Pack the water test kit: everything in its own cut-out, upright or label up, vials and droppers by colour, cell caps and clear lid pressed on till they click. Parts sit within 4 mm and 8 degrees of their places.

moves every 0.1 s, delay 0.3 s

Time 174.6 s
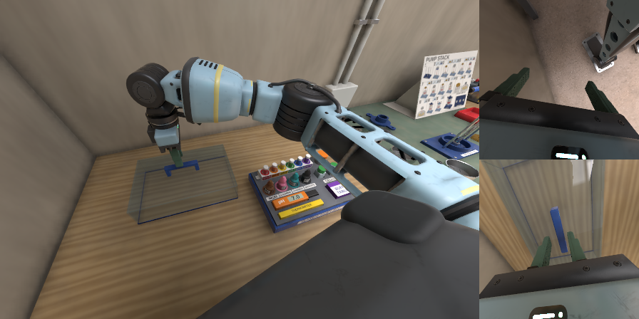C546 R454591334500600500529500404032e530545324 L449736168486594531596521481110e466610134

R501519500
R500513500
R499507500
hold
hold
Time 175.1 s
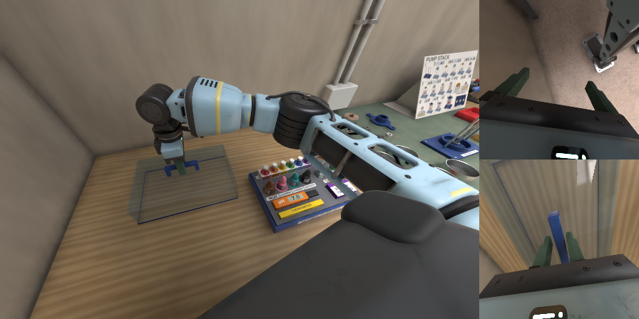C546 R454601334501600501529500404028e530550324 L449736168486594531596521481110e466610134

R501500500500500500480
hold
hold
hold
hold
hold
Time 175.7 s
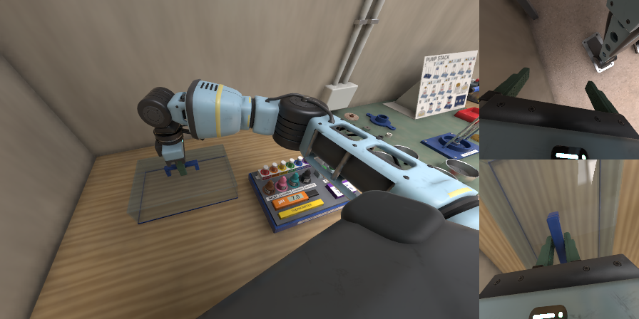C546 R454602334501600501529500404016e530551324 L449736169486594531596521481110e466610134

R500485501
R501469502e500481501
R507455501
R518451498
R530456497
R540466497
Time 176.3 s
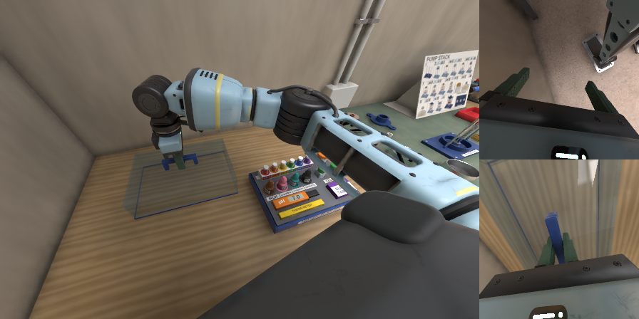C546 R455594334501600501529500404016e530547324 L449735168486594531596521481110e466609133

R547477497500499500500e545490509
R551484496e552487507
R553492495e555487504
R554498495499500499500e554495501
R554498495
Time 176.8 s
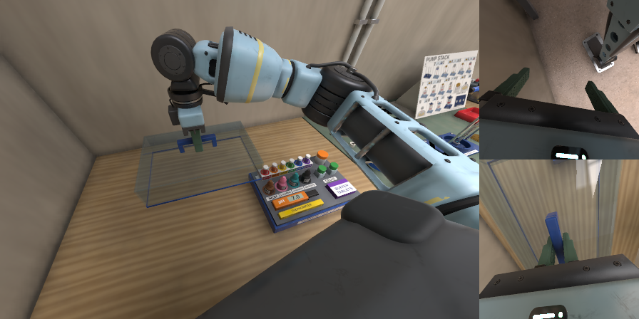C546 R474576333500600501529501404016e546540329 L449736169486594531596521481110e466610134

R554498496499499499500
R554499496
R553499496
R553499496500500500500
R554499495
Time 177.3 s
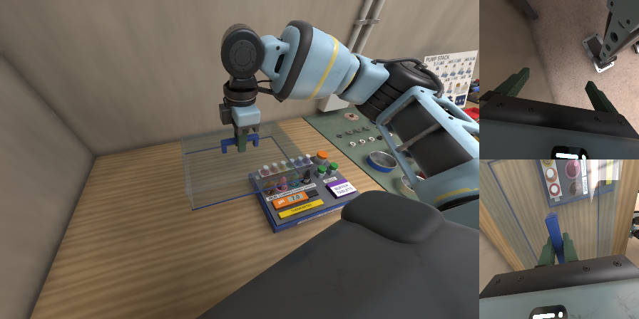C546 R502575331501600500531500405016e575537328 L449736168486594531596521481110e466610134

R554499495500499500500e551502477
R553500496e548502472
R551500496e545504470
R548501496
R537502497500500499500
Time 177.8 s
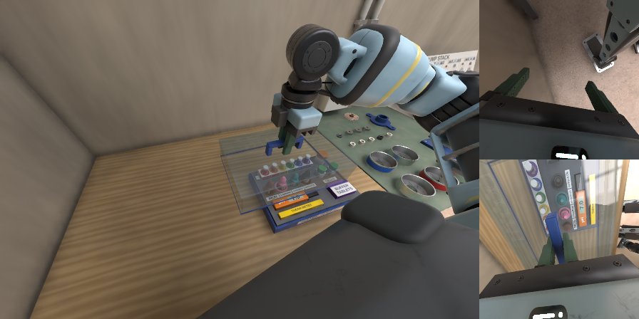C546 R531575329500600501532501405016e602540319 L449736168486594531596521481110e466610134

R525503499
R511502500
R503500500
hold
hold
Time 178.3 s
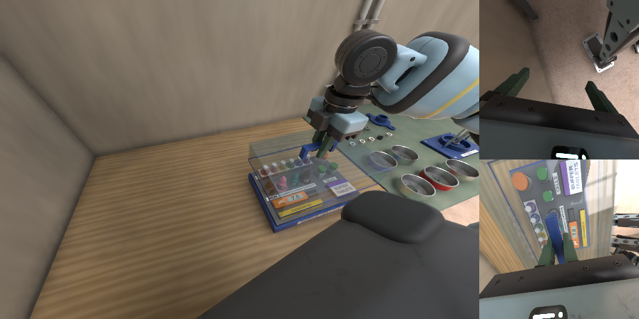C546 R551576327501600500532500405016e621543305 L449736168486594531596521481110e466610134

R500506501
R500513502
R500520502
R500523501
R500522499
R500518499
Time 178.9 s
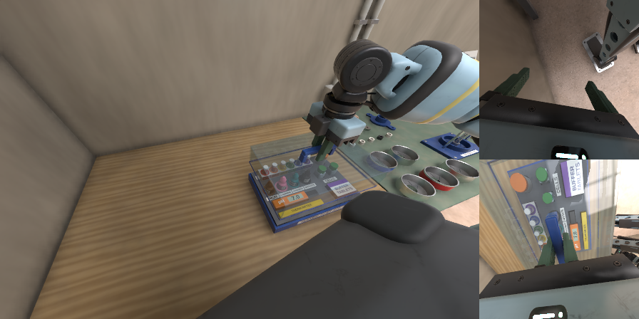C546 R551581328501600500532500405016e622543303 L449736168486594531596521481110e466610134

R500514500
R500510500
R500506500
R500504500
R500506500
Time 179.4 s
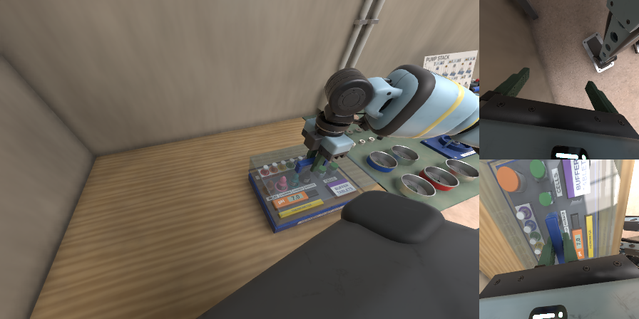C546 R551592328501600500532500405016e623546302 L449736168486594531596521481110e466610134

R500507500500501500500
R501510500
R501512500
R501514500
R501516500
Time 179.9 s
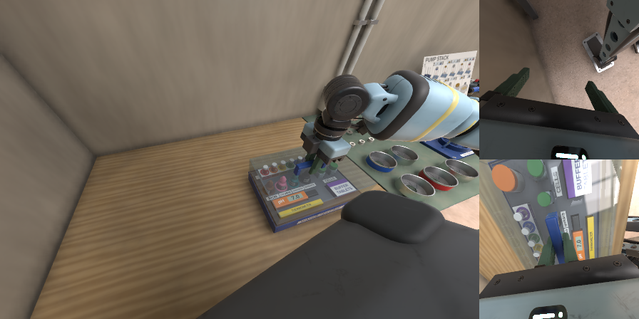C546 R551594328501600501532500405016e623547302 L449736169486594531596521481110e466610134

hold
hold
R500507501499500500500
R499501501500500500510
R499500501500500500507
hold
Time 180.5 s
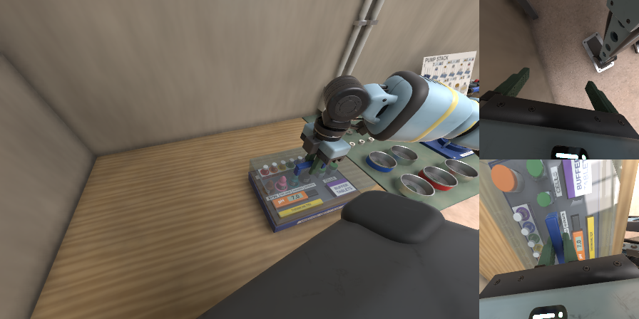C546 R551594328501600501532501405016e624547303 L449736169486594531596521481110e466610135

R500499499
R500497500
R500487500
R500475500
R500464499
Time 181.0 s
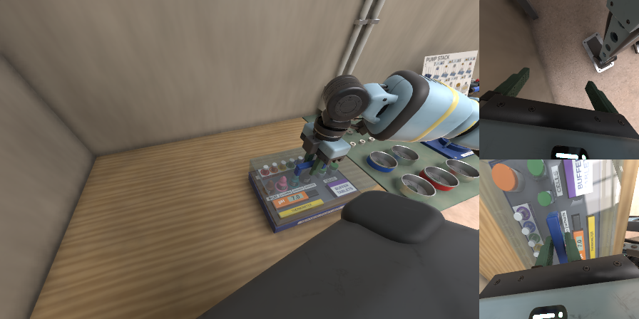C546 R551594328501600501532501405023e623547302 L449736169486594531596521481110e466610134

R499457498e495488505 Le500501500
R498454494
R496455489
R493468480
R491480473500500500537
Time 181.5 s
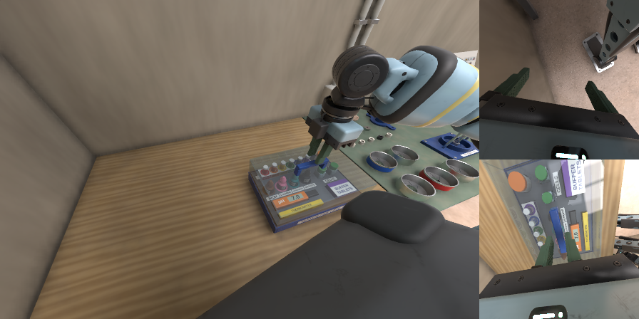C546 R551579327501600501531501405023e622543304 L449736168486594531596521481110e466610134

R492491474
R494498480
R497501489
R499500496499500500500
hold
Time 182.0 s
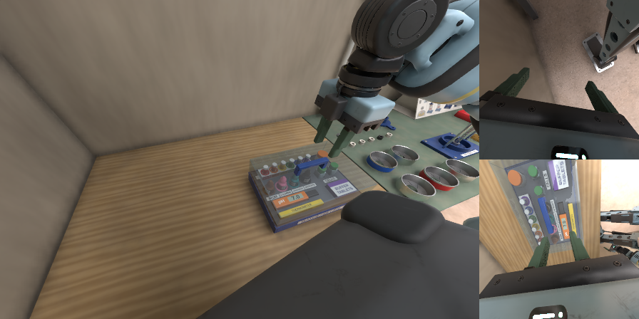C546 R547564317501600502532501405047e618538307 L449736169486594531596521481110e466610134

hold
hold
hold
hold
hold
